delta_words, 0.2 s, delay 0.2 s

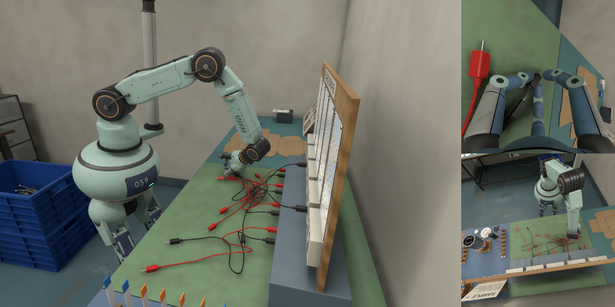R -17 537 1056, -47 63 62, 48 -41 78, 19, tips 0 -16 146, 16 9 147, -16 9 147. Base. Camera 556, 0 40 92, 100 1 0

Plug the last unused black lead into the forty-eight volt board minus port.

R down 6 away 1 close 13t500506499i491495497m508494497 B500500500
